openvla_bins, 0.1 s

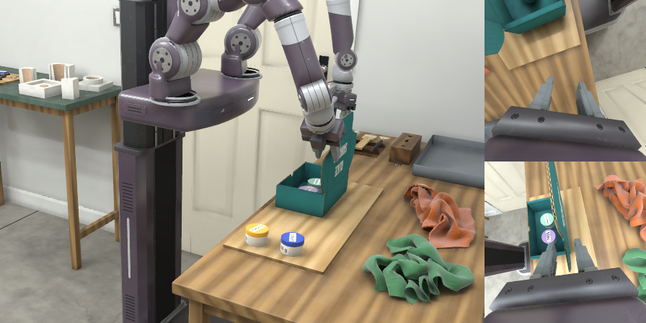R 216 -21 1467, 24 56 79, 89 19 -41, 36. L 293 -99 1816, -8 94 32, -57 -31 77, 45. Base. Camera 660, 4 -94 -34

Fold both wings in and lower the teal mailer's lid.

131 134 137 128 128 127 82 128 128 128 128 128 128 122 128 128 128
